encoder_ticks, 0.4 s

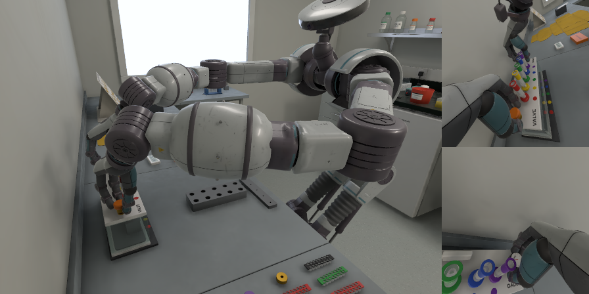R joints 118 -4 -91 52 54 -78 75, 943 196 148, 1 -1 -100, 97 -25 1, 37, tips 20 29 153, 34 86 154, 9 87 155. L joints 110 58 -79 72 106 -61 -36, 863 435 146, 2 -1 -100, -71 70 -2, 26, tips 21 -35 153, 34 -80 155, 9 -82 154. Torso joints 427. Base. Camera 704 1021 544, -15 -90 -40, -99 16 1
3391,2002,1011,2642,2667,1164,2900,37,20,29,153,34,86,154,9,87,155,3305,2711,1148,2868,3253,1357,1636,26,21,-35,153,34,-80,155,9,-82,154,427,0,0,2048

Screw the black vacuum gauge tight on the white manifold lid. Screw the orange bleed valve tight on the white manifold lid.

3390,2005,1012,2647,2668,1170,2891,44,21,25,153,34,90,154,9,91,154,3305,2712,1147,2871,3249,1360,1644,35,21,-30,153,34,-85,154,9,-86,154,427,0,0,2048
